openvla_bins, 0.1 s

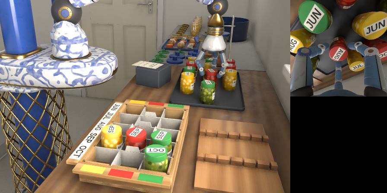R 263 -97 1137, 0 92 39, 99 -5 11, 58, tips 0 -37 147, 32 18 147, -32 18 147. Base. Camera 427, 0 -92 -39

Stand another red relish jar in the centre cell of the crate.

128 128 128 128 128 128 104 128 128 128 128 128 128 128 128 128 128 128 128
